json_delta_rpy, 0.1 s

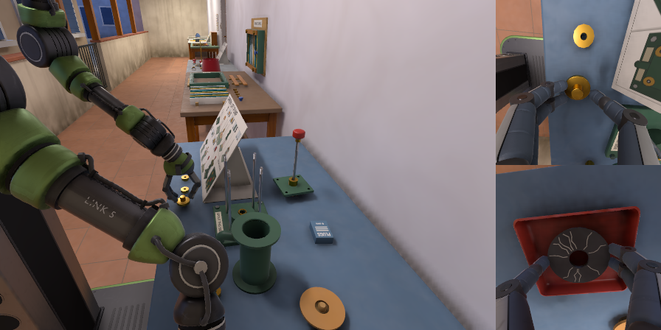R 361 -409 757, 0 0 -100, 2 100 0, 86, tips 0 -52 145, 12 51 147, -12 51 147. L 310 129 763, 0 0 -100, 100 -2 0, 32, tips 0 25 146, 12 -24 147, -12 -24 147. Base. Camera 378 -580 1259, 18 86 -49, 98 -20 1

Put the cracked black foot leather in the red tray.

{"right": {"position": {"x": -0.1, "y": 0.4, "z": -1.0}, "rotation": {"roll": 0.0, "pitch": 0.2, "yaw": 0.0}, "grip": 0.56}}
